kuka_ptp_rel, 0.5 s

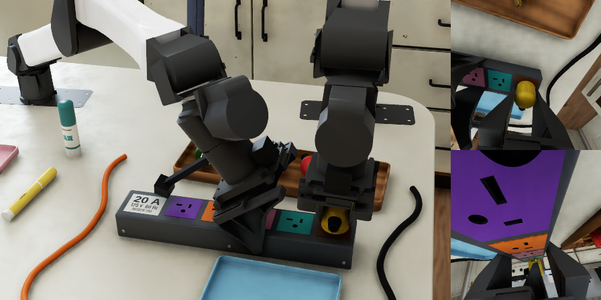R joints 48 65 33 53 69 -31, 432 168 19, 5 59 -81, -100 9 1, 60. L joints 4 28 83 63 87 -1, 434 269 59, 10 -5 -99, 9 99 -4, 33. Camera 1127 253 601, -83 -15 -54, -16 99 -3

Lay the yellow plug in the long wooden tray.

R: PTP_REL {A1 -0.02, A2 0.03, A3 0.02, A4 -0.21, A5 -0.06, A6 0.06}
R: GRIP(49.5)
L: PTP_REL {A1 0.66, A2 0.01, A3 -0.44, A4 0.36, A5 1.45, A6 0.38}
L: GRIP(23.4)
